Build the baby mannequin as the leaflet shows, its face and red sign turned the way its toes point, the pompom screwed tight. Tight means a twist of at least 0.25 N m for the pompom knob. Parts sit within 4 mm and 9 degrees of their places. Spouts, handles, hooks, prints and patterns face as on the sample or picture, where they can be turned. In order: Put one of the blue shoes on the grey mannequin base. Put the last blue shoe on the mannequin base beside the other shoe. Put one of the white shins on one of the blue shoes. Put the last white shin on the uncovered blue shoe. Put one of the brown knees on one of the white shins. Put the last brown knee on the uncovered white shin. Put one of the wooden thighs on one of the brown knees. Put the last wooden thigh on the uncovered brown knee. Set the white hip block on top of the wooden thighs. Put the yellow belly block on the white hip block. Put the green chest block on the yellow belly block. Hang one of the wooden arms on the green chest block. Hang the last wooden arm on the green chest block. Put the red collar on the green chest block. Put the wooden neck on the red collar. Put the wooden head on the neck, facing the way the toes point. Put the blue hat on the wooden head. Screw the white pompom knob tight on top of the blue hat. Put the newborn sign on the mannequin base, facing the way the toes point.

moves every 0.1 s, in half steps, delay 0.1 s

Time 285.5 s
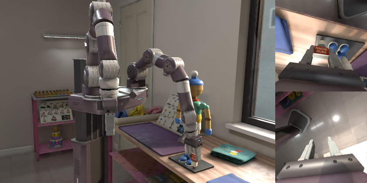C509 R472574468500600500519500402045e459460508 L574635552521597511448501586048e543516568

L499510504
L501510504
L499510504
L499510502
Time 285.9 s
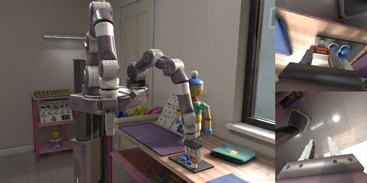C509 R472574468500600500519500402045e459460508 L574637552521597511448501586048e543518568

L499512502
hold
L501502504
hold
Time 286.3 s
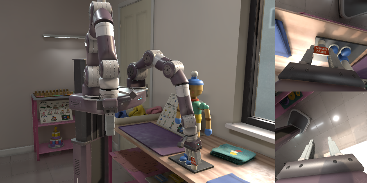C509 R472574468500600500519500402045e459460508 L574639552521597511448501586048e543520568

hold
hold
L499500502500500500511
hold
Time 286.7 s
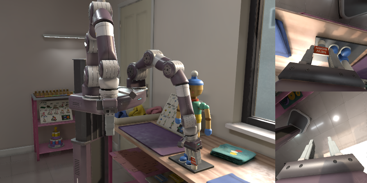C509 R472574468500600500519500402045e459460508 L574639552520597511448501586059e544520568

L501498502
hold
hold
hold
L499484502
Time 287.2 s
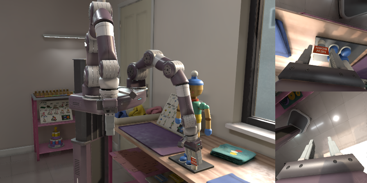C509 R472574468500600500519500402045e459460508 L574639552520597511448501586059e544520568

L499466502
L492448500500504500500
L480440495501510502500
L454446483503532503500
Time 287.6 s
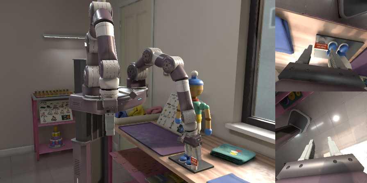C509 R472574468500600500519500402045e459460508 L573630551521597510451501587059e542511569

L428456471507554504536
L412468465510570506500
L405476463510578506500
L405482463512582505500
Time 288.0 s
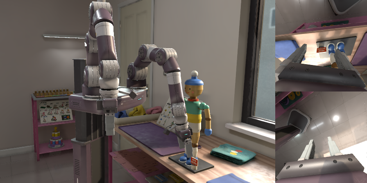C509 R472574468500600500519500402045e459460508 L557622544522597506494495600094e530503564

L406488465511580503500
L413496467509568502500
L424506472507552502500
L447514481504532501500
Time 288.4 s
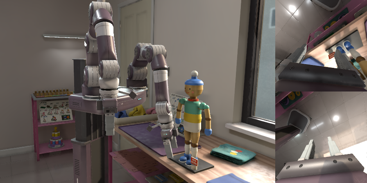C509 R472574468500600500519500402045e459460508 L539621537523597502541488590094e518501559

L471518491502514501500
L487512499
hold
hold
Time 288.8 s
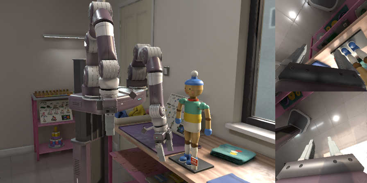C509 R473574468500600500519500402045e459460508 L535624535523597502547487587094e515503558

hold
L513486503
L528470503498494499500
L549440506494480493500
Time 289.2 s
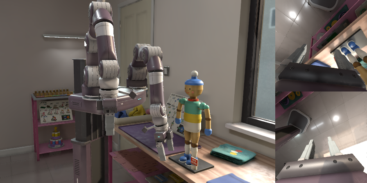C509 R472574468500600500519500402045e459460508 L538621535523597502546487588094e517501559

L566414507491464488500
L575394509488448485500
Re500502500 L575388509489438480500e512430536
L575384511489432476500e507438533
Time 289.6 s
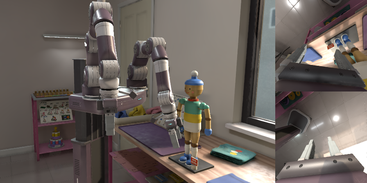C509 R472574468500600501519500402045e459460508 L552602537532595503513492599094e520487567

L576384513493430473500e501450529
L576388515495432474500e505462526
L581390518498436476500e515472519
L582406522501446479500e522484513
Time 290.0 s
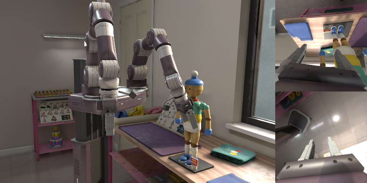C509 R472574468500600501519500402045e459460508 L568578539543589517465499594094e522478573

L577430525502460483500e527494507
L558458524503476489500
L540480518
L520494511
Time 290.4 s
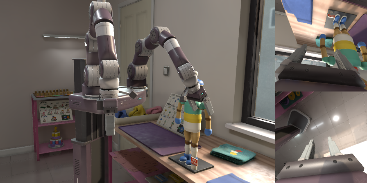C509 R473574468500600500519500402045e459460508 L581569543545585527448501585094e526477574

L506496507
hold
hold
hold
L503498505
